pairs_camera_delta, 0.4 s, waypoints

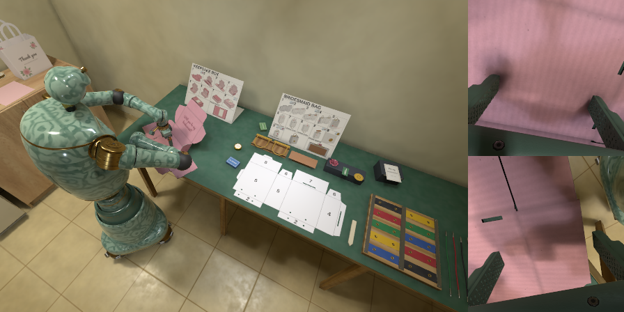R -469 15 1366, 19 47 86, -79 60 -16, 106. L -435 -102 1463, -3 63 78, -59 -64 49, 106. Base. Camera 1109, 3 -62 -78

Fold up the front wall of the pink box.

R: position x=+5 y=-3 z=+1 rotation rx=+1.5 ry=+1.6 rz=-1.3 | L: position x=-1 y=+7 z=+8 rotation rx=-0.7 ry=+0.2 rz=-0.2 | base forward=+0 left=+0 turn_left=+0.0
